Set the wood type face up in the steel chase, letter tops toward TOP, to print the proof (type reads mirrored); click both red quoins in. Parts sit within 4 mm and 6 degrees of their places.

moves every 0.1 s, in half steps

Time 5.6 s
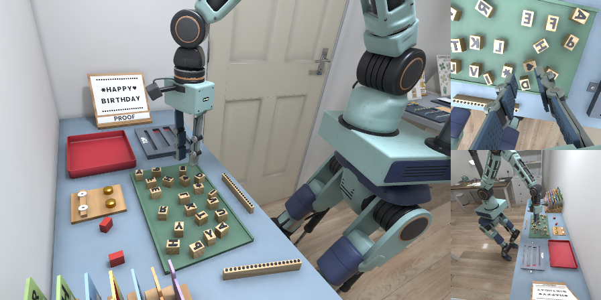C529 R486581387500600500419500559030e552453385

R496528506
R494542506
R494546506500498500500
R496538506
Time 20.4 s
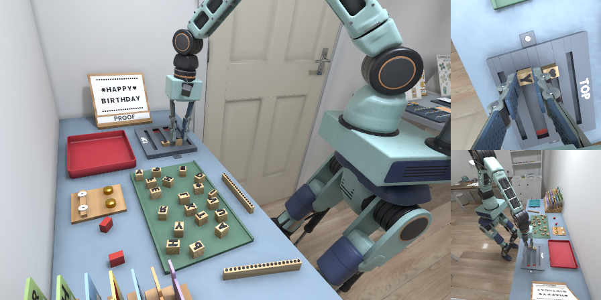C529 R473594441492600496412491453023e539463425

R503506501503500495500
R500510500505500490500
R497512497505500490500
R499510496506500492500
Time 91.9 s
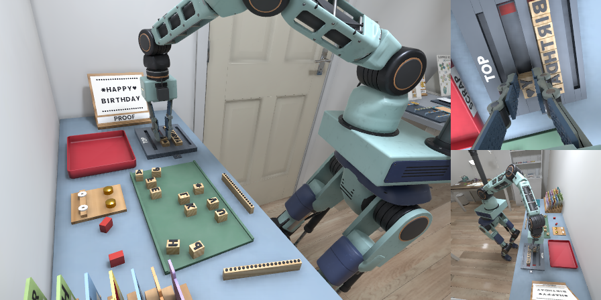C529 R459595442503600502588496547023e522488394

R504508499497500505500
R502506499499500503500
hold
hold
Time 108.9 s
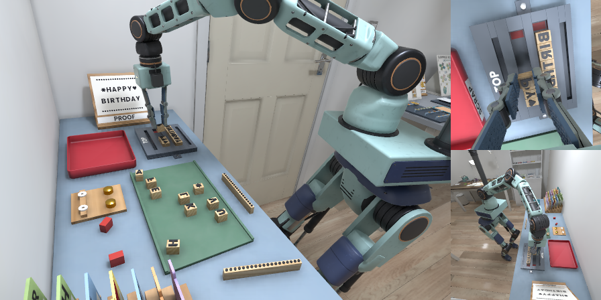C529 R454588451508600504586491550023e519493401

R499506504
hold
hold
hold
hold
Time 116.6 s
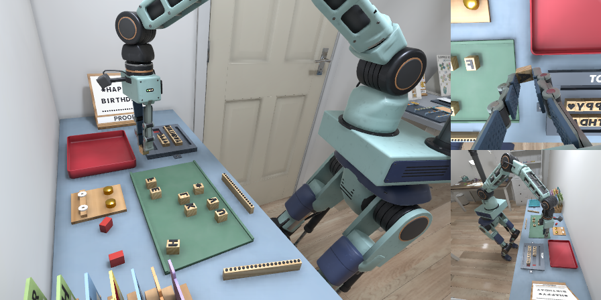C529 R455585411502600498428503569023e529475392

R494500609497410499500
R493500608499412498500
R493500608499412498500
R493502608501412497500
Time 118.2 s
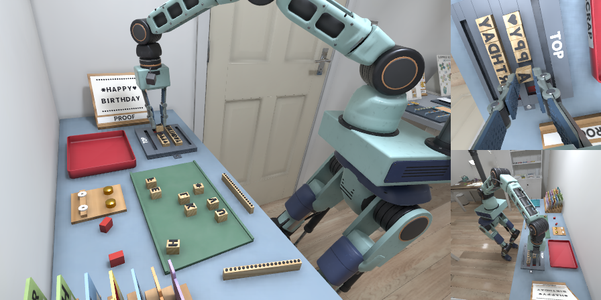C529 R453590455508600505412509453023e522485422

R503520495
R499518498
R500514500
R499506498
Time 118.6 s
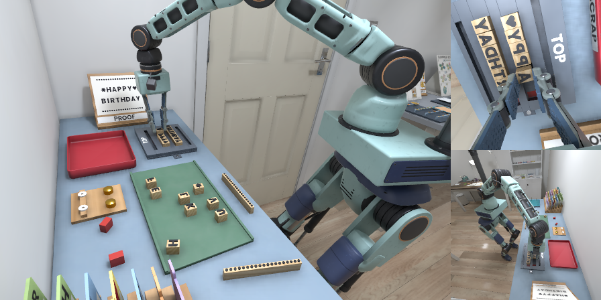C529 R453594455508600505412509453023e522487422

R499504496
R499504498499500503500
R502506499496500506500
R504506501494500508500
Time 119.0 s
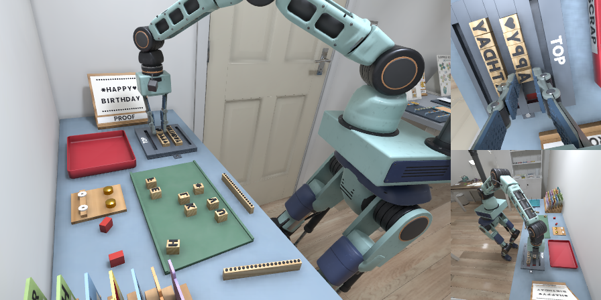C529 R453595454505600503412506453023e522486422

R504508501495500510500
R504506499
R504506499499500503500
hold
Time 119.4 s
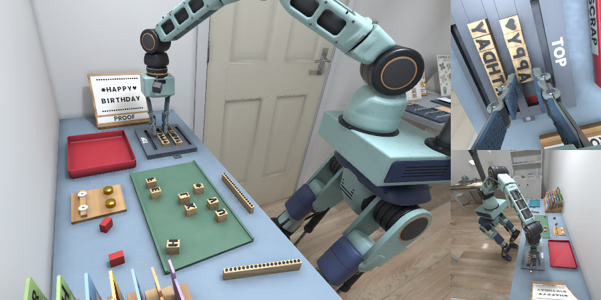C529 R454596454500600501412501453023e524483423

hold
hold
R501500502500500500510
R501500502500500500507
hold
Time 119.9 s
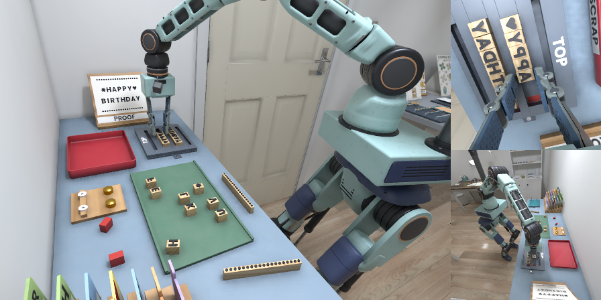C529 R454596454500600501412501453030e524483424

hold
R500496500
R500490500
R500478494
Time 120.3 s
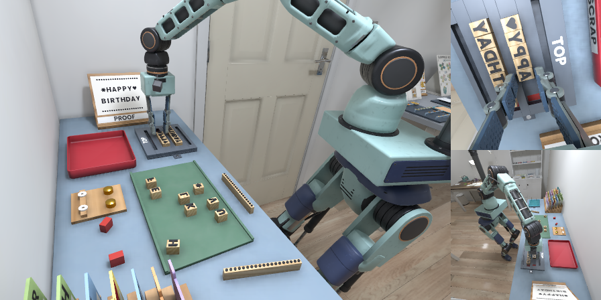C529 R454595454500600501412501453030e524482424

R504464486500502500500
R511464465500504500500
R518472435500506500500
R526486407500508500500
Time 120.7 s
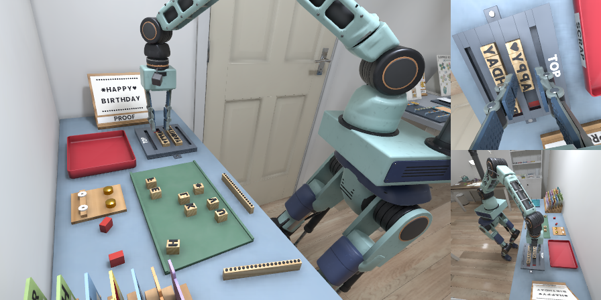C529 R457588443500600501410500456030e528475419

R531494389499510498500e522462432
R535498383499512498500
R537500376499512498500
R538500378499512498500
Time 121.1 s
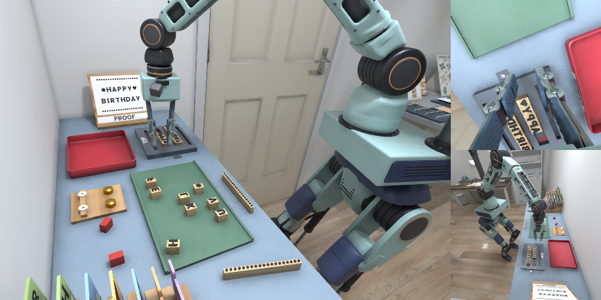C529 R463588421500600501407500463030e533467404

R535500377499510498500
R535500377500510500500e528484432
R535500377500512500500
R536498379499512498500
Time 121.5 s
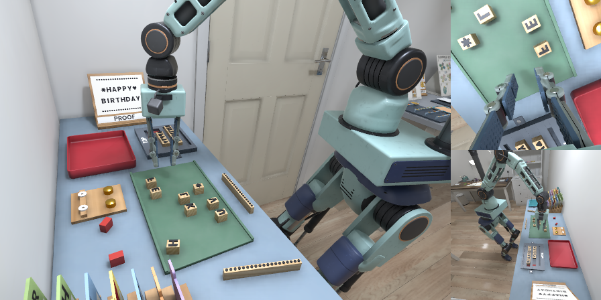C529 R472588390500600501404500473030e539463390

R536500379499510498500
R536500379499510498500
R536500379499512498500e528504438
R536500379498512501500e528506438
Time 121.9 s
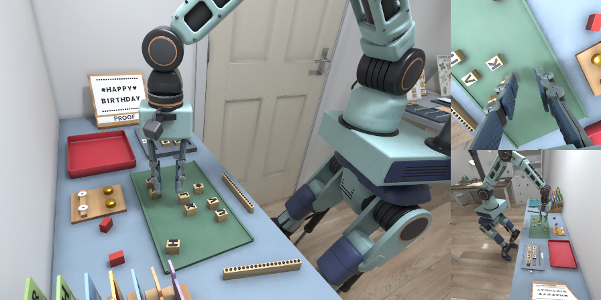C529 R479588363500600501402500481030e545463376

R534502381498510501500e527508443
R531504391499510498500
R528510406499508498500
R520512432500506500500
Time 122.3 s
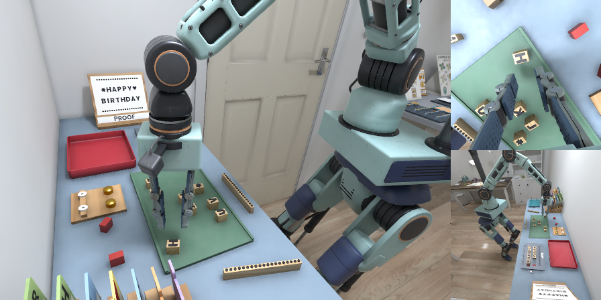C529 R485589342501600501401501487030e551465365

R511512463
R503506484498502501500
hold
hold
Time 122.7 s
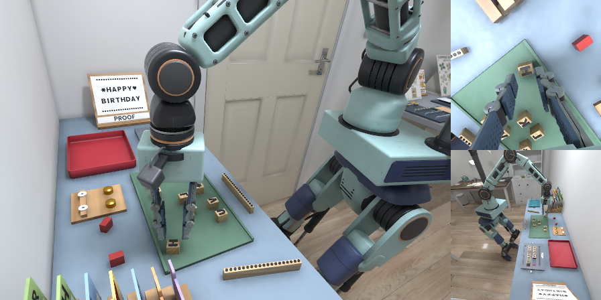C529 R486590337500600500401500489030e551467362

hold
R498506501
R498512501
R498518501
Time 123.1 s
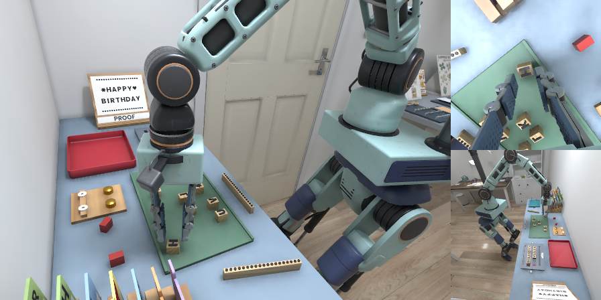C529 R486591337500600500401500489030e551468362

R500522500
R500520500
R500514500
hold
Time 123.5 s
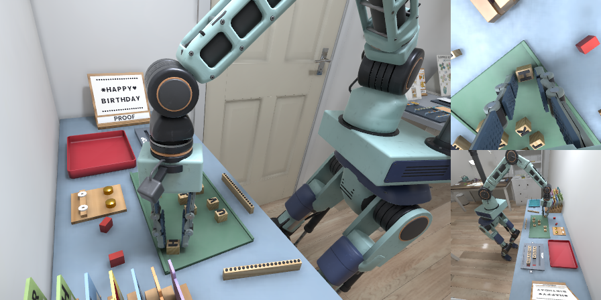C529 R486596337500600500401500489030e549470361

R500502500
hold
hold
R500500500500498500483
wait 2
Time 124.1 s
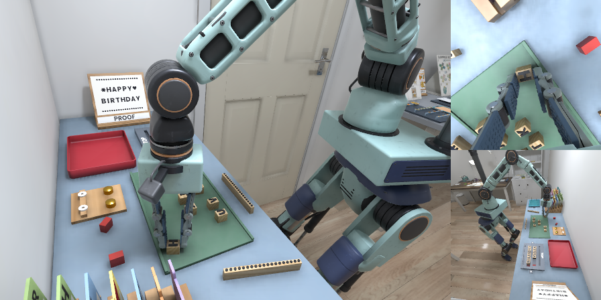C529 R486596337500600500401500488023e549470361

hold
hold
hold
hold
hold
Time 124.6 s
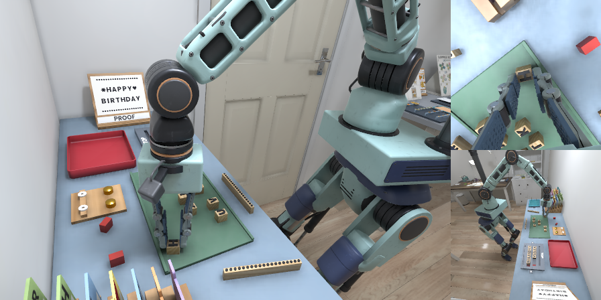C529 R486596337500600500401500488023e549470361

R500496500
R500490500
R499478503
R499460504
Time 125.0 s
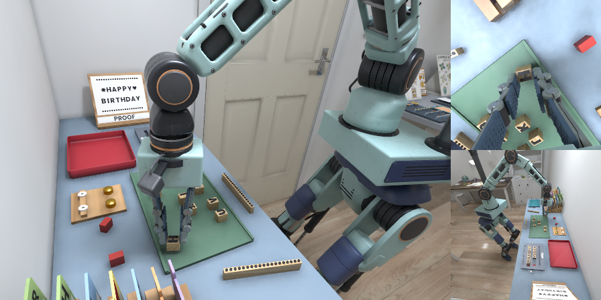C529 R486592338500600500401500488023e550468362

R494454519
R488460540499496498500
R478476568499494498500
R470490594501492497500e482490540
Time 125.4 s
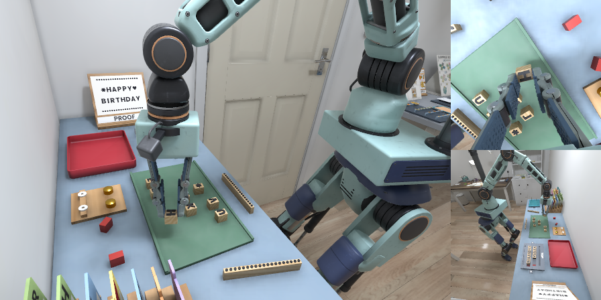C529 R482585349501600500401501485023e550463368

R465498611501490497500e475496544
R464502615501490497500e470498550
R464500619501490497500e470500554
R465500617501490497500e470504554
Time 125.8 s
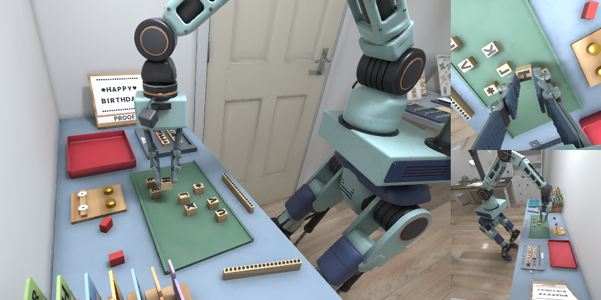C529 R476585372503600500402503478023e544463379

R463500618501490497500e469508552
R462500620502488499500e470510554
R462500622502488499500e470514556
R464500619502490499500e470518556
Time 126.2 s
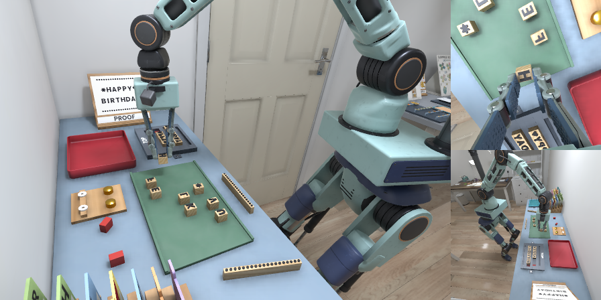C529 R467585401505600502405505469023e537465392

R463500618500490500500e468522557
R463502618502490499500e468528557
R465502617501490497500e469534559
R464500619501490497500e469538561
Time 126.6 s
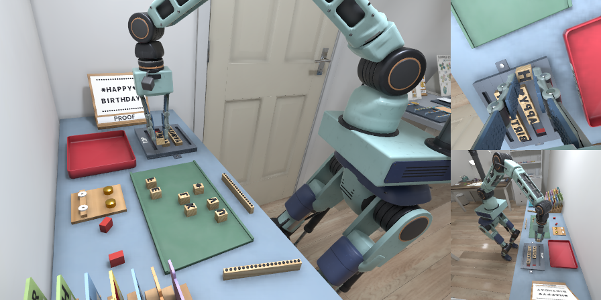C529 R461585424507600502407507463023e530471405

R464500619502490499500e472540562
R464502619502490499500e473548564
R467508610502490499500e474554561
R471518592500492500500e478556554
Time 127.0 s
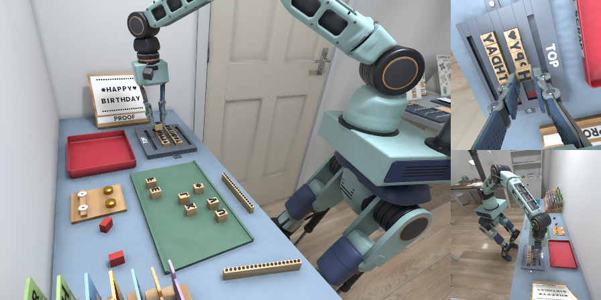C529 R453585450508600503411509456023e524482419

R480520566501494502500
R489516535
R494508515503498501500
hold
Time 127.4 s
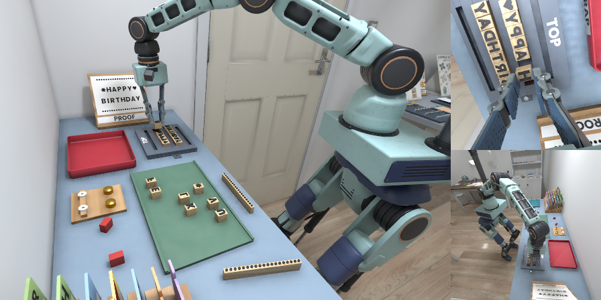C529 R450589460508600504412509453023e521489425

hold
R500500500
hold
R501504497
R503506497
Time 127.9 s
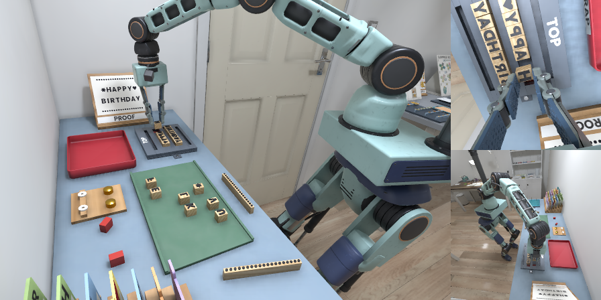C529 R451589459508600504412509453023e521489425

R503512495
R501518497
R501520497
R502514499
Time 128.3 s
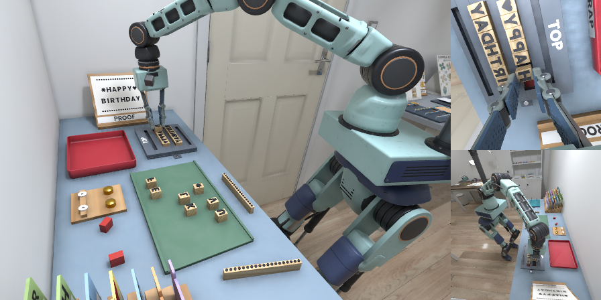C529 R451593459508600504412509453023e521491425

R499508498
R497504497
R497504499501500502500
R502504499497500505500
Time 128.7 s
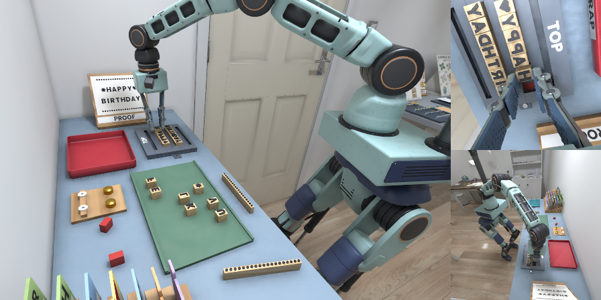C529 R451594458507600505412509453023e520491424

R504506499496500508500
R504508499495500510500
R504508499496502508500
R502506499497500505500
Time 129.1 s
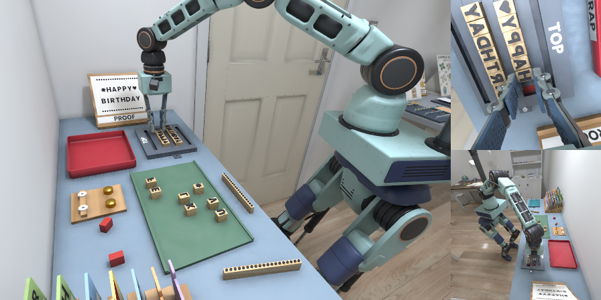C529 R451596458501600501412502453023e523487426

R502504499499500503500
hold
hold
R500502500500500500510
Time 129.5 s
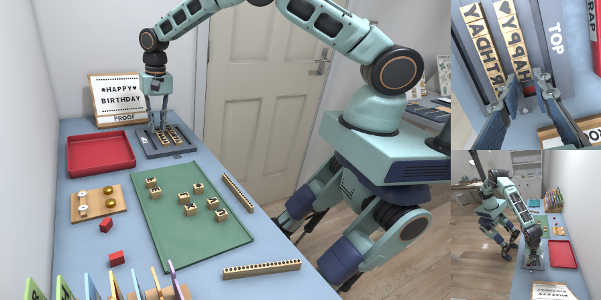C529 R452596458500600501412500453023e523486426

R500502500500500500507
hold
hold
R500498500
R500492500
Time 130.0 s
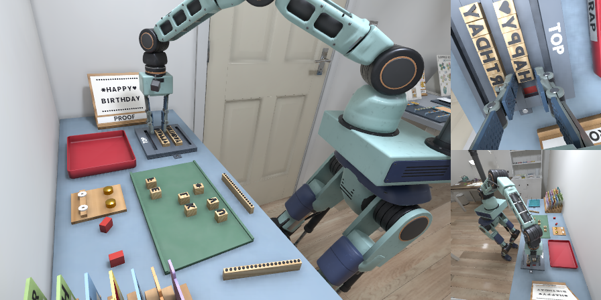C529 R452596458500600501412500453030e523486426

R502484499
R504472494
R511462482
R524468458
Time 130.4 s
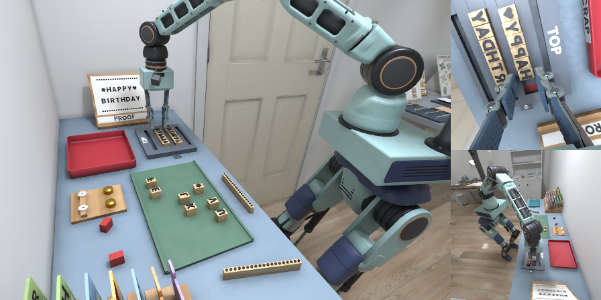C529 R453591456500600501412500453030e525481425

R536478436500502500500
R546490415499504498500
R554496402e531448439
R558500396499502498500e534452436
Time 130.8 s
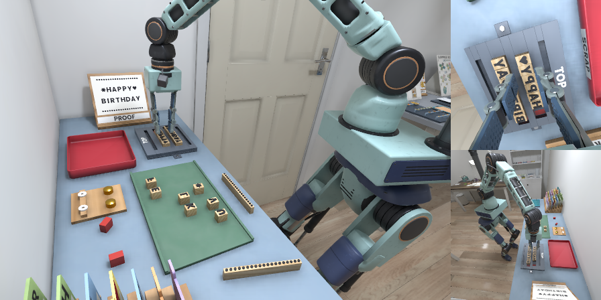C529 R463588438500600500411500455030e531469414

R558498401500504500500
R559500398499504498500
R557498399499504498500
R558500396
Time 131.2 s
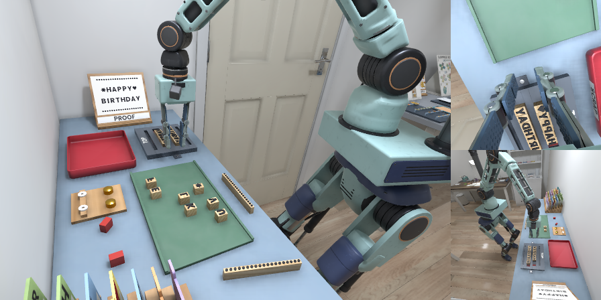C529 R475588416499600500409500458030e540460402

R558500396499502498500
R559500398499504498500e536478448
R556500401499504498500e536482448
R550506414499502498500
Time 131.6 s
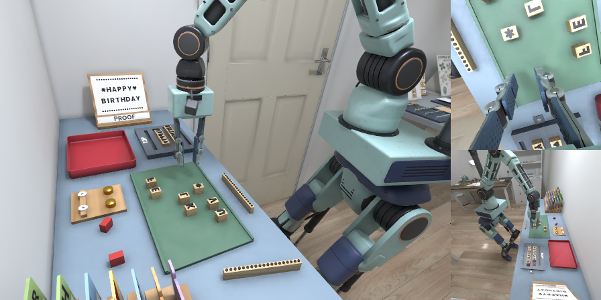C529 R486588396499600500409500460030e548455391

R541512432499502498500
R525512456
R512508479
R504506492
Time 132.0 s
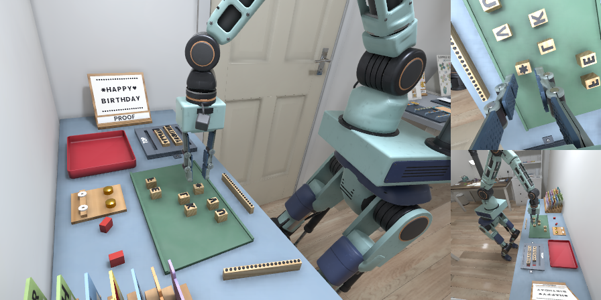C529 R493590383500600500408500461030e551454386

hold
hold
hold
R503506501
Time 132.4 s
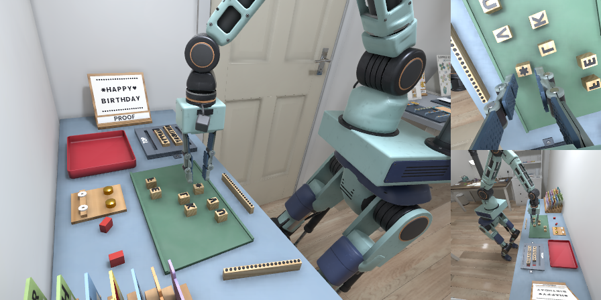C529 R493590383500600500408500461030e550454386

R503512501
R502518499
R500522500
R500520500
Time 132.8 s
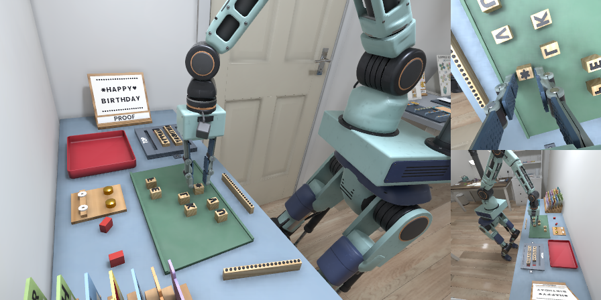C529 R494595383500600500408500460030e548456386

R500514500
hold
hold
hold
R500500500500500500483
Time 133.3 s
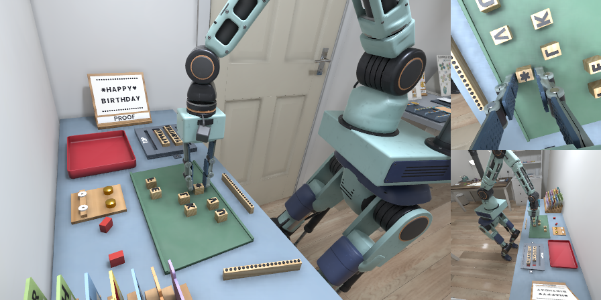C529 R494596383500600500408500461030e547457386

hold
hold
hold
hold
